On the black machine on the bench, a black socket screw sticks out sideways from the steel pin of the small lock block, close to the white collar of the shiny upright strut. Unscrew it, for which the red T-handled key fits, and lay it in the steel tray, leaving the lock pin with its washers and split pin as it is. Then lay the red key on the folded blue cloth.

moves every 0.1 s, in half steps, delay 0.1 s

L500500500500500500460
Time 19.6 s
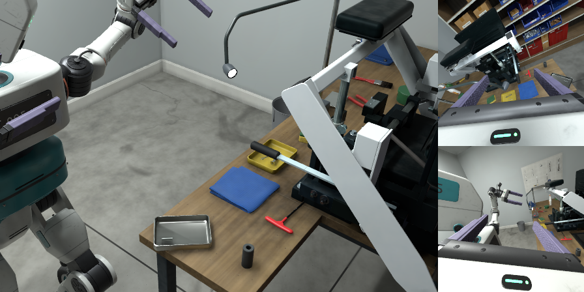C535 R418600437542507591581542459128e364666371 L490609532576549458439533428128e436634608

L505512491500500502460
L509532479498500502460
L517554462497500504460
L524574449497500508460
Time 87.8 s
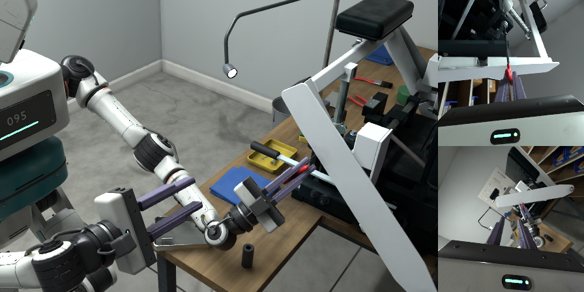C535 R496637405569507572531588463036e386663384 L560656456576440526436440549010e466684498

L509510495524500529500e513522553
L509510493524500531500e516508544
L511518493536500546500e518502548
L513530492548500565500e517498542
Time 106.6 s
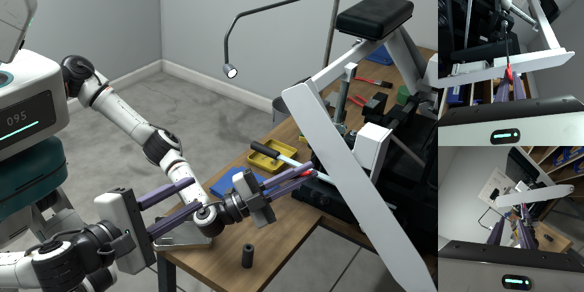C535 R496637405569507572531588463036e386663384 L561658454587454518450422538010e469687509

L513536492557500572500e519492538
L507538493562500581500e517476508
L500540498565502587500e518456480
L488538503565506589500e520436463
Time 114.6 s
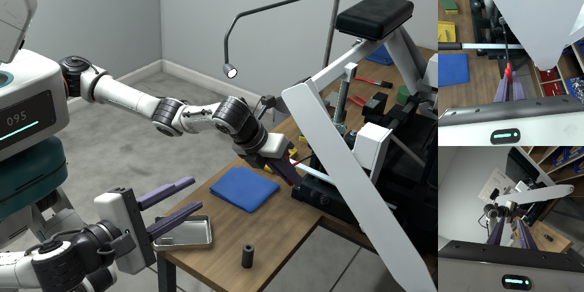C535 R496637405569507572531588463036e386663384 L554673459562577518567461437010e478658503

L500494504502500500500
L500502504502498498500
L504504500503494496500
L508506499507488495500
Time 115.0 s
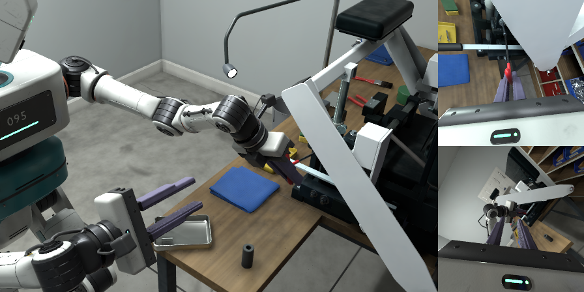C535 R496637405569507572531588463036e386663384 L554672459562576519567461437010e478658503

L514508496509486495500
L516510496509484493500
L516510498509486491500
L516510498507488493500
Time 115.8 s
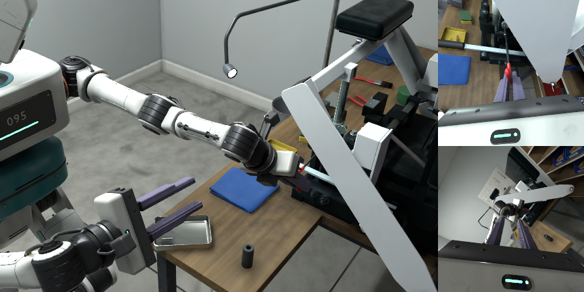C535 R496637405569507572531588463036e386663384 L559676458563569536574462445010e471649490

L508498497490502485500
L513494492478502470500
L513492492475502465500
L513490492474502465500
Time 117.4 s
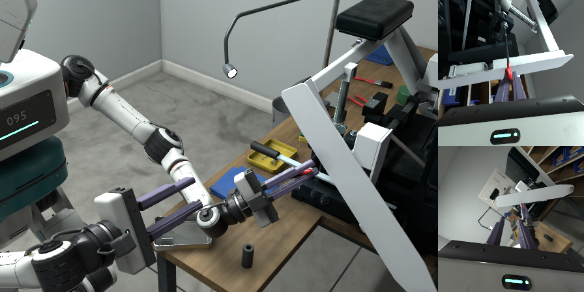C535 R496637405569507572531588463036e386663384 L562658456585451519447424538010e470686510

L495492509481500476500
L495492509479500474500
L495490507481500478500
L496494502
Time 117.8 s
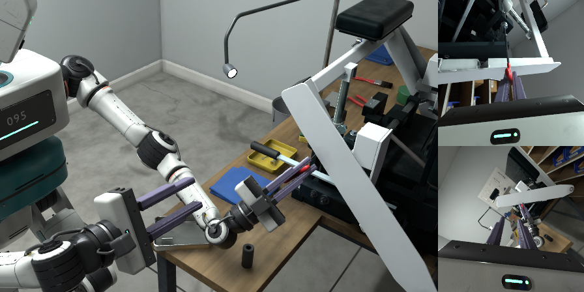C535 R496637405569507572531588463036e386663384 L561656457575439526435441548010e467682499

L498498498498500500500
L495498495
L493500489500500504500
L496504486510500513500
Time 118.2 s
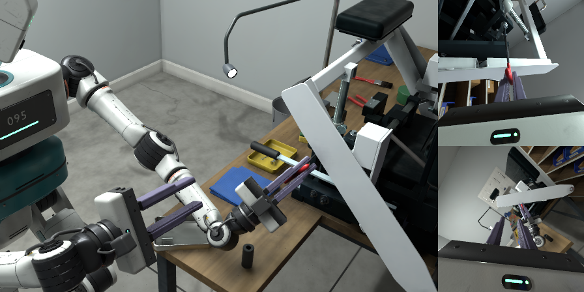C535 R496637405569507572531588463036e386663384 L560655457573438528433445550010e466680495

L500508482517500524500
L505510489522500530500
L509512495524500529500
L509512495524500529500
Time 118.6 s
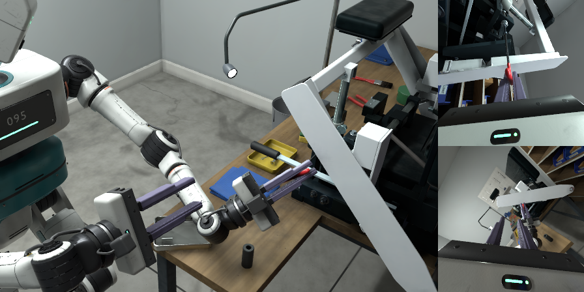C535 R496637405569507572531588463036e386663384 L561657454583449521445427542010e469685505

L509518493533500542500
L513526492546500561500e514506547
L511532493555500572500e518488528
L505538493562500579500
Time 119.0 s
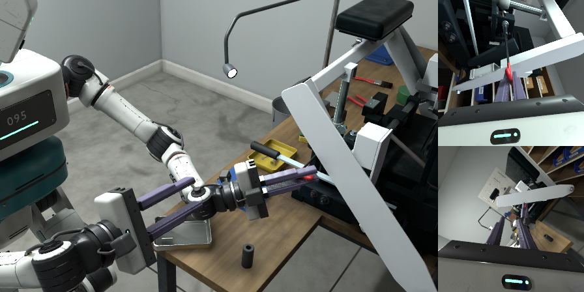C535 R496637405569507572531588463036e386663384 L563662453597479510477404518010e471688515

L498542500565502587500
L486540504566508591500
L473532509563516589500
L462522517559524587500
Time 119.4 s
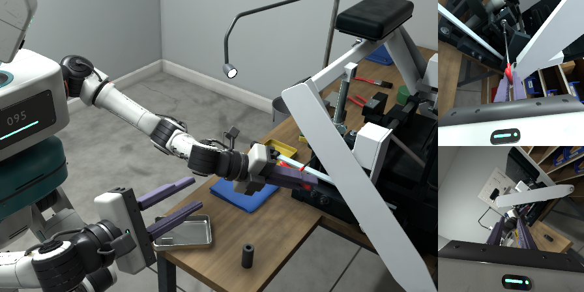C535 R496637405569507572531588463036e386663384 L563669453595530510532408477010e475679511

L460512521550526578500
L466504518538522560500
L480502515525514537500
L493500511512506515500
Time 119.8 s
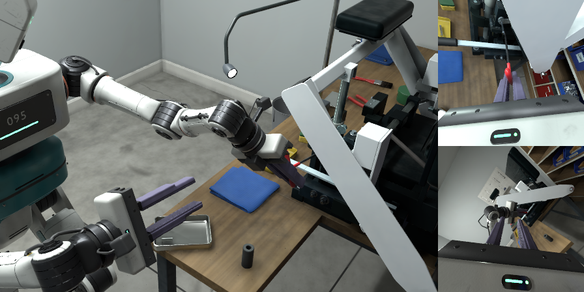C535 R496637405569507572531588463036e386663384 L554672457564575517566457439010e477660503

L501500506
L502504504
L500504502500500500500
L499504504
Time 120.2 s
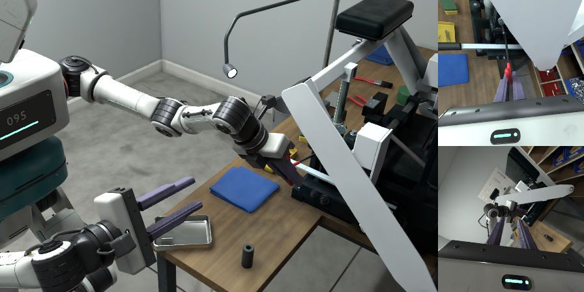C535 R496637405569507572531588463036e386663384 L554673459562576518567461437010e477658502

hold
L500498502
L502494502
L500492504
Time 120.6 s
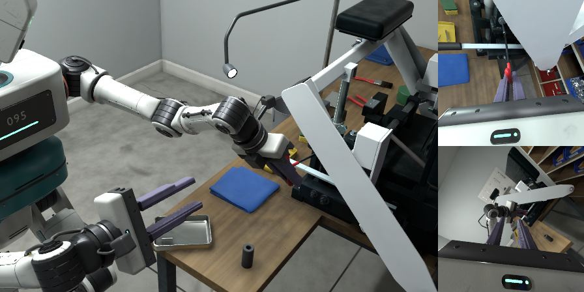C535 R496637405569507572531588463036e386663384 L554673459562577518566461436010e477658502

hold
L500502504502498498500
L504506501506494497500
L508508499507490495500
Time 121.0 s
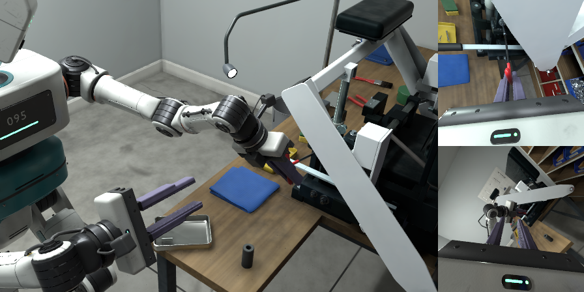C535 R496637405569507572531588463036e386663384 L554672459562576519567461437010e477658502

L512508497507486493500
L516510496507484493500
L516510496507484493500
L516510498507486493500
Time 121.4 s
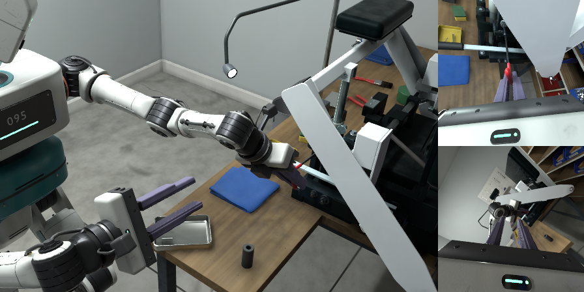C535 R496637405569507572531588463036e386663384 L557674459563572530571462441010e475654497

L512508501505490495500
L506504501
hold
hold
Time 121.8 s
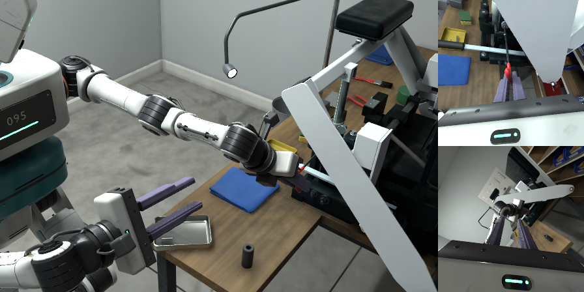C535 R496637405569507572531588463036e386663384 L559676458563569536574462444010e471649491

L508498497488500485500
L513494492478502472500
L513492492476502467500
L513490492474502465500
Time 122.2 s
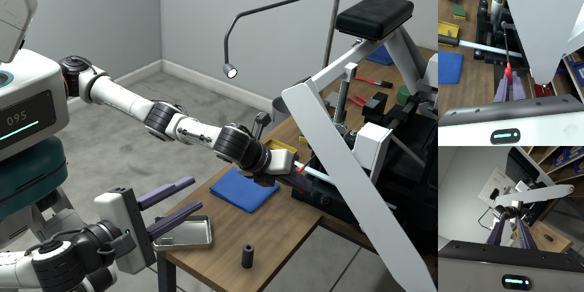C535 R496637405569507572531588463036e386663384 L560675457572563530568447448010e474657496

L515484490466502456500
L519476488452502439500
L519468488443502426500
L513464492440502421500
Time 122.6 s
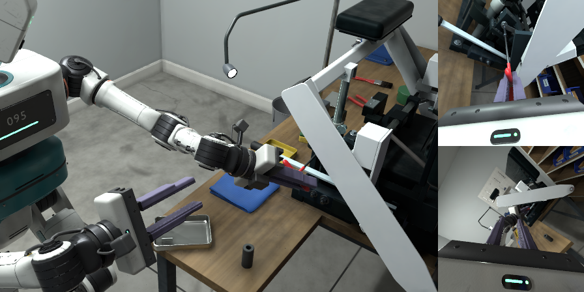C535 R496637405569507572531588463036e386663384 L563671455591538515541414468010e476672508

L510460497438500421500e488558550
L504458500438500421500
L497460506438500421500
L491462511438500421500
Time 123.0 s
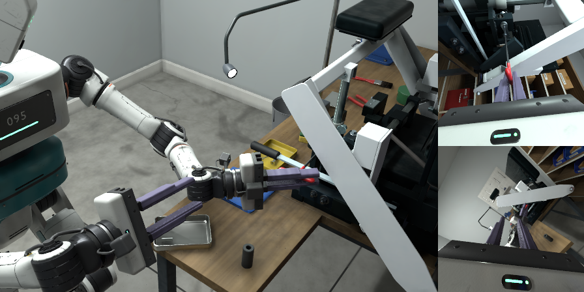C535 R496637405569507572531588463036e386663384 L564663454599485509485402510010e473686518

L489468511445500432500
L491480511462500452500
L493486509474500469500
L495490509479500474500
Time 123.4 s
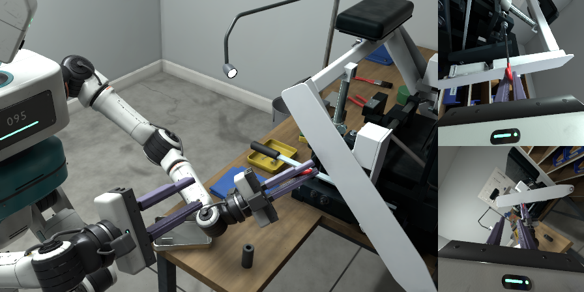C535 R496637405569507572531588463036e386663384 L562657456584449519446426540010e470687510

L495490509479500476500
L495492509479500476500
L495492509481500478500
L497494504
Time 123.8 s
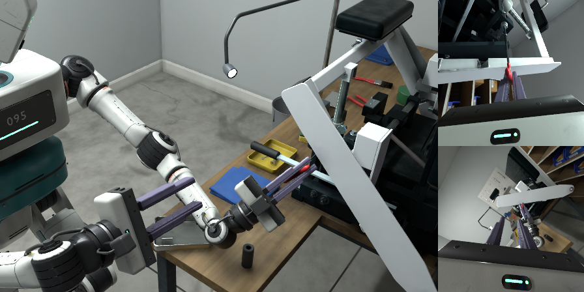C535 R496637405569507572531588463036e386663384 L561656457575439526435441548010e467682499

L498498500498500500500
L495500495
L493500491500500502500
L496502486507500511500
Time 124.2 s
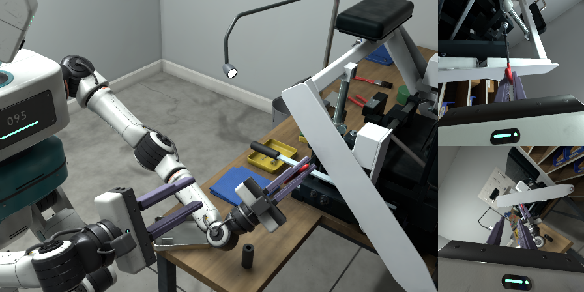C535 R496637405569507572531588463036e386663384 L560656457573437528433445550010e466680496

L502508488517500524500
L509512495522500530500
L509510493524500527500
L507510493524500527500e514512545
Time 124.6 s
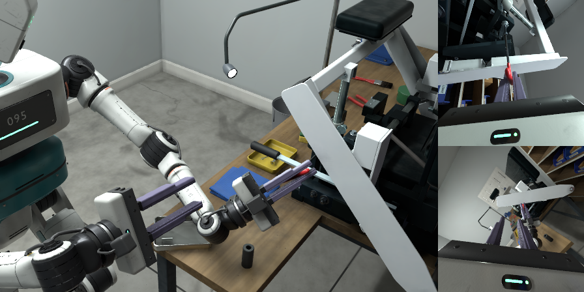C535 R496637405569507572531588463036e386663384 L561657454583448521445428542010e468686505

L509514495531500538500e518504548
L513526492546500559500e518500548
L511534493555498574500e518490530
L505538493562500581500e519472504
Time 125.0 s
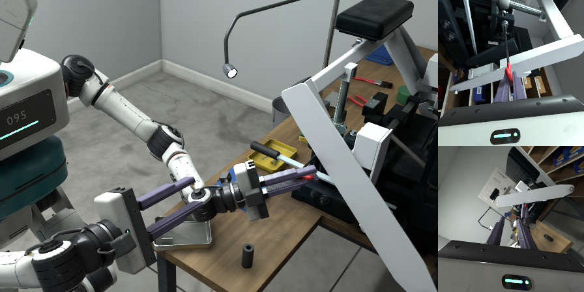C535 R496637405569507572531588463036e386662384 L563662453597477510476405518010e471687515

L500540498565502587500
L488538503565508589500
L475534509563514589500
L464524517559522587500
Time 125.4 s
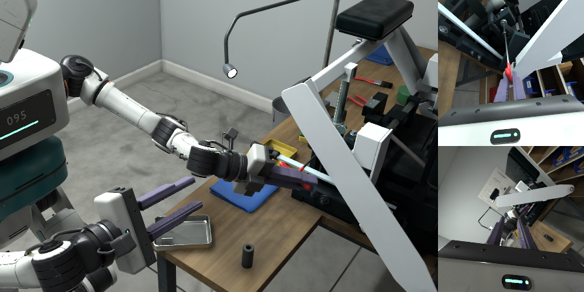C535 R496637405569507572531588463036e386663384 L562670453593536510537412472010e475678512

L458512519552526580500
L466504518540522562500
L478502515527516539500
L491502511512508519500
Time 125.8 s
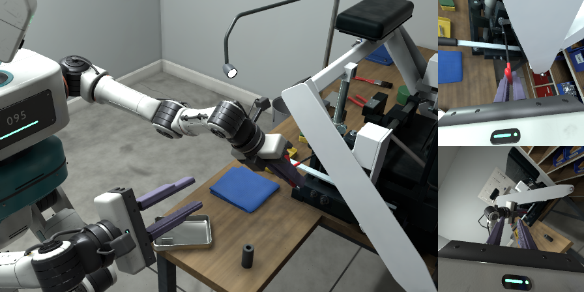C535 R496637405569507572531588463036e386663384 L555672457565574517566456439010e477660503

L501500508
L502502504
L500504502
L499506504
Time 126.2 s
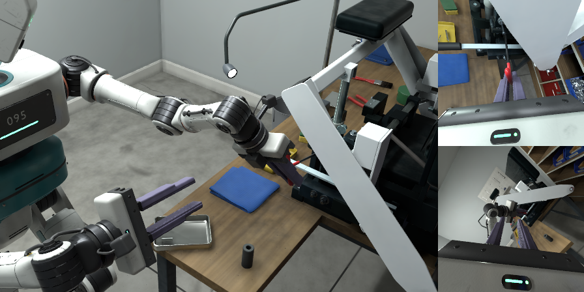C535 R496637405569507572531588463036e386663384 L554672458562577518567461436010e477657502

hold
L500498502
L502494502
L500492504
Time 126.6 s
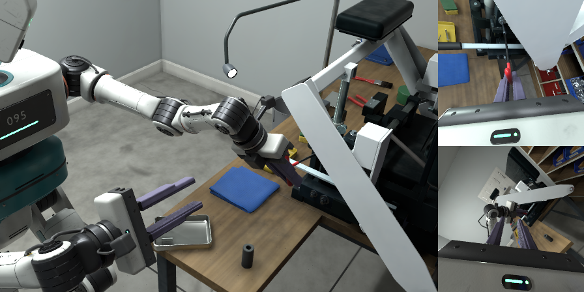C535 R496637405569507572531588463036e386663384 L554673459562577518566461436010e478658503

L500494504
L500500504502498498500
L502506502504494498500
L508508499507490495500
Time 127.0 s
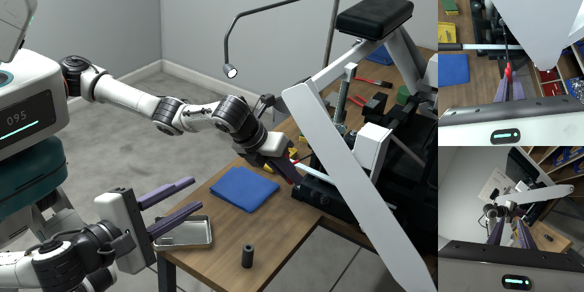C535 R496637405569507572531588463036e386663384 L554672459562576518567461437010e478657503

L514508496507486495500
L516508496507484493500
L516510498507486493500
L516510498507488493500
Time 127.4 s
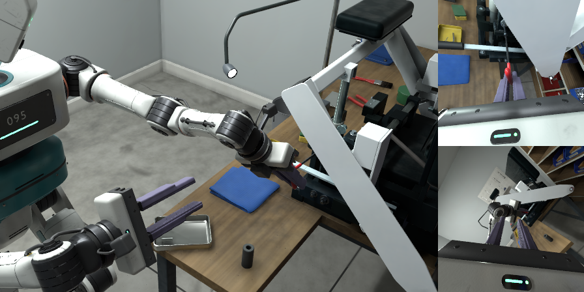C535 R496637405569507572531588463036e386663384 L557674459563572530572462441010e475654497

L514508498505490493500
hold
hold
L502500502500500500500
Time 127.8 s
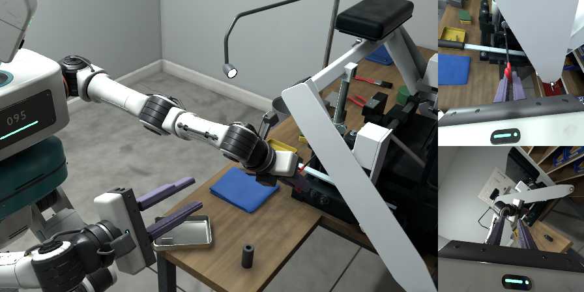C535 R496637405569507572531588463036e386663384 L559676458563569536574461444010e471650491

hold
hold
L508496497490502487500
L513494492478502472500
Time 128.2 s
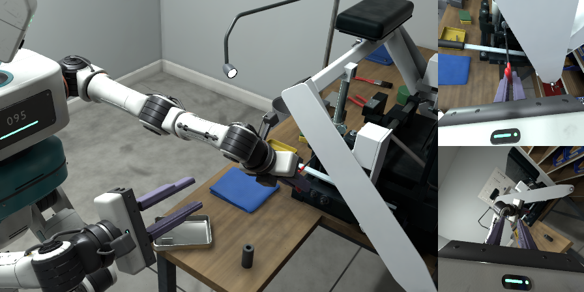C535 R496637405569507572531588463036e386663384 L559675458564568535573460445010e471649491

L513492492476502467500
L513490492474502467500
L515486490466502456500
L519478488454502439500
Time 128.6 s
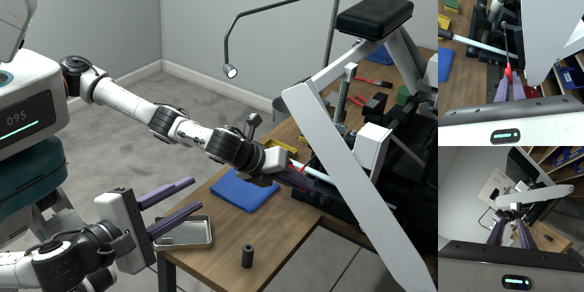C535 R496637405569507572531588463036e386663384 L561674456580556524560434454010e476663501

L519468488443502426500
L513462492438502421500
L508462497438502421500
L504460500438500421500e485544528
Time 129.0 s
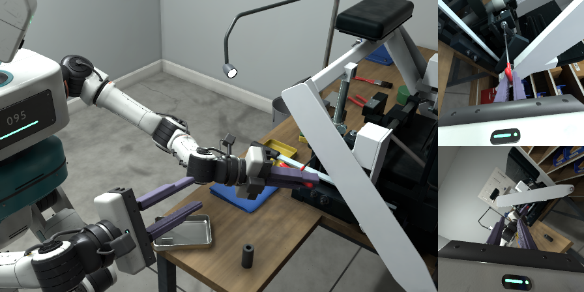C535 R496637405569507572531588463036e386662384 L564667454599512509513402488010e475680515

L499460504438500421500e486526502
L493462511438500421500e482514470
L489468511445502432500e482500450
L489478511462502452500e488490451
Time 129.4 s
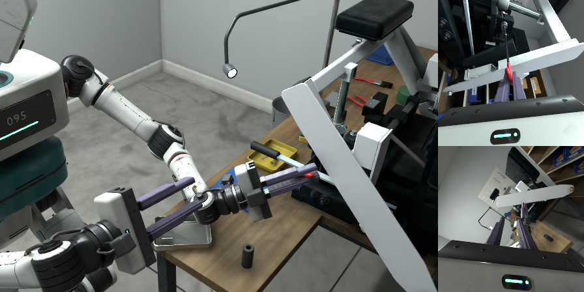C535 R496637405569507572531588463036e386663384 L563659455591461514458414530010e472687515

L493486509474500469500
L495490509479500474500
L495490509479500474500
L495490509479500476500
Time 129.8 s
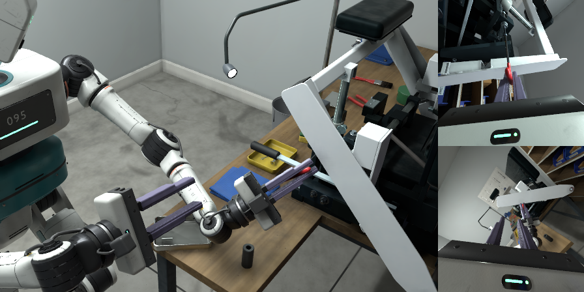C535 R496637405569507572531588463036e386663384 L561657456579443523440434544010e469684505

L493492509481500478500
L495494505
L498498500498500498500
L495498495500500502500
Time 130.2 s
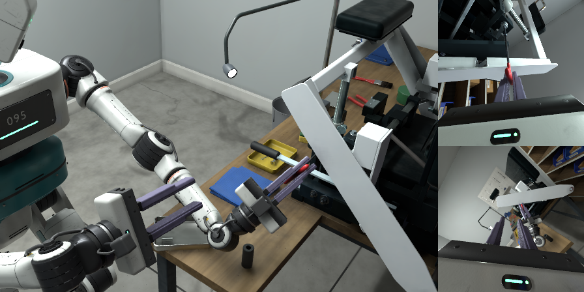C535 R496637405569507572531588463036e386663384 L560655457572437528433446550010e465679494

L493500491500500502500
L496504486508500513500
L498508484517500524500
L505510491522500530500
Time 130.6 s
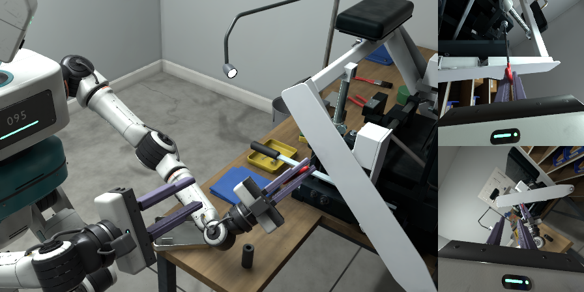C535 R496637405569507572531588463036e386663384 L560656455577441526437439548010e466681497

L509510493524500529500
L509510493524500527500
L509516493529500537500
L513526492543500555500
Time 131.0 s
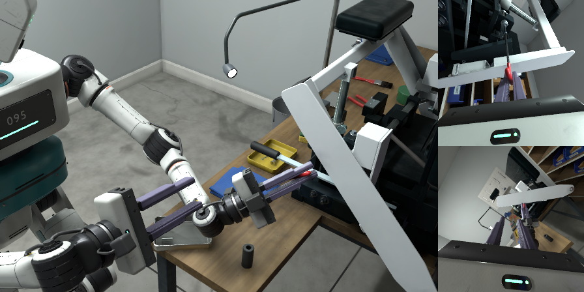C535 R496637405569507572531588463036e386663384 L562658454588457517453419535010e470686509

L511532493555500572500e516494534
L507536495562500579500e521472509
L500540498565502585500e520454481
L488540503565506589500e520438463
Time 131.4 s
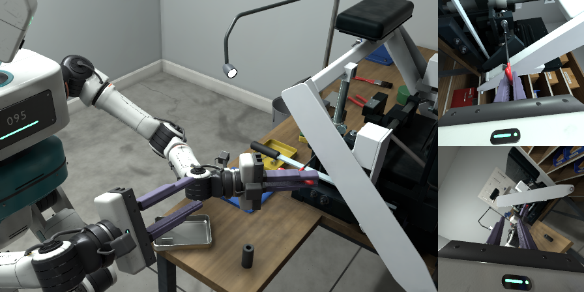C535 R496637405569507572531588463036e386663384 L564664453600497509496400502010e473685516

L477534509564512591500
L466524516559522589500
L458512519552526582500
L464506519540524562500
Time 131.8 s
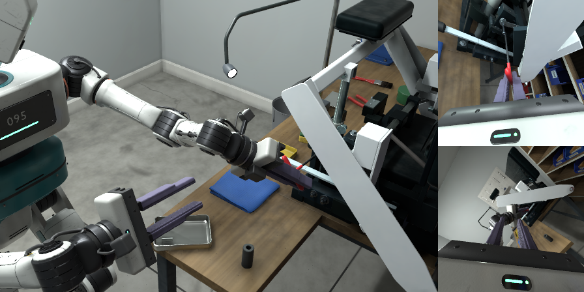C535 R496637405569507572531588463036e386663384 L558672455578561513559435452010e477669507

L476502515527516541500
L489502511515508520500
L499500508
L502502504
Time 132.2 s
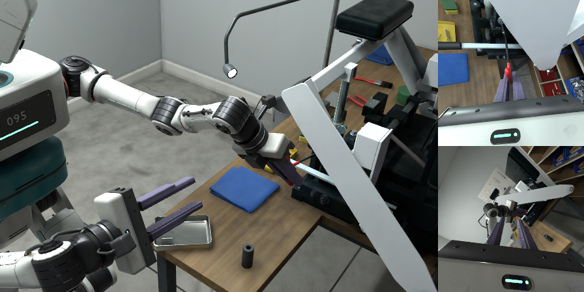C535 R496637405569507572531588463036e386663384 L554672458561577518567462436010e477657502

L500504502
L499506504
hold
L500498502
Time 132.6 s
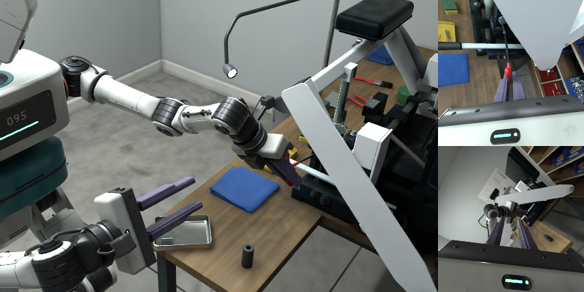C535 R496637405569507572531588463036e386663384 L553673459562576518566461436010e478658503

L502494502
L502492502
L500494504
L500500504502498498500
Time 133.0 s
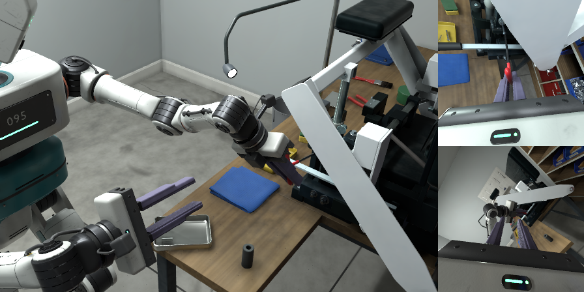C535 R496637405569507572531588463036e386663384 L554672459562577518567461437010e478657502

L502504504504496498500
L508508499505490495500
L512508497507486495500
L516510496507484493500
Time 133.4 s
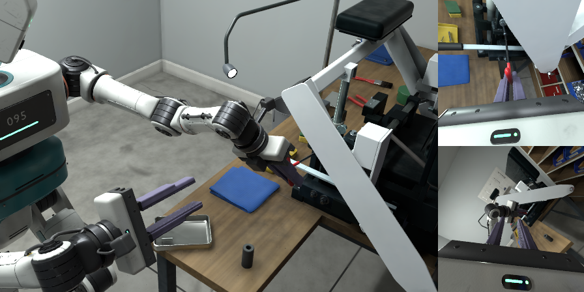C535 R496637405569507572531588463036e386663384 L555673459563574523569462438010e477657501

L516512496507486493500
L516512498507486493500
L514508498505490495500
L508504499504494498500
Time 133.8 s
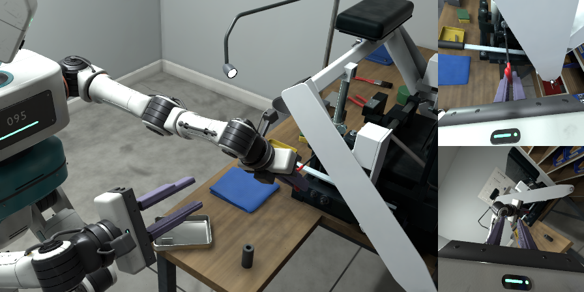C535 R496637405569507572531588463036e386663384 L558675458563570535573462443010e473651493

L504502501
hold
hold
L508498497488502485500
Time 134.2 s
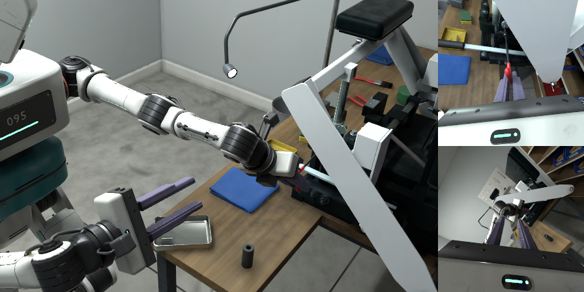C535 R496637405569507572531588463036e386663384 L559676458563569536574462444010e471649490

L513494492478502472500
L513492492476502467500
L513490492474502465500
L515486490467502458500
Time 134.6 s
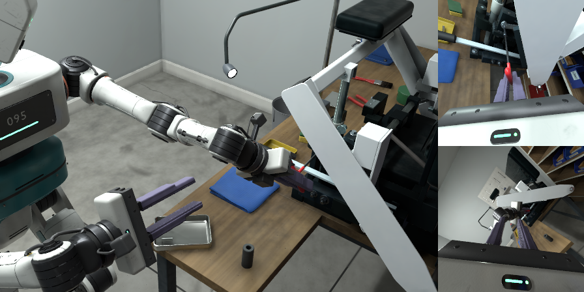C535 R496637405569507572531588463036e386663384 L561674457576560527564440451010e475660499

L519478488454502441500
L519470488443502426500
L513464492438502421500
L509462495438502421500
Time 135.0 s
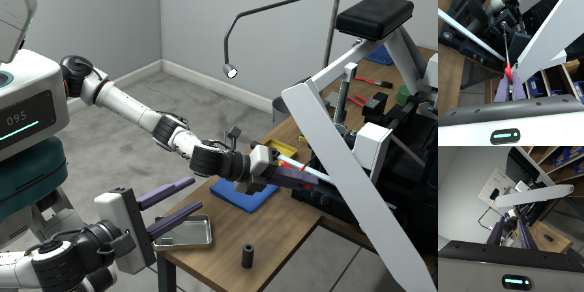C535 R496637405569507572531588463036e386663384 L563670454594532513534410473010e476676512

L504460500438500421500
L499460504438500421500e484528502
L491462511438500421500e485510474
L489468511445500430500
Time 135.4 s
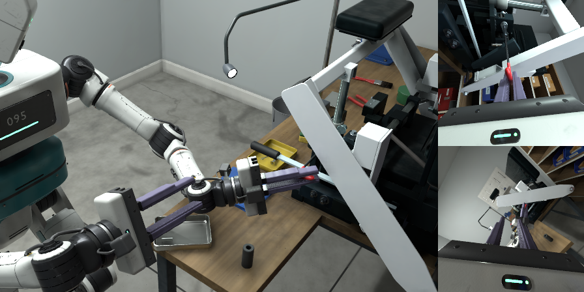C535 R496637405569507572531588463036e386663384 L564661454595472511471407521010e473687517

L491478511462500452500
L493486509474502469500
L495488509479500476500
L495490509479500476500
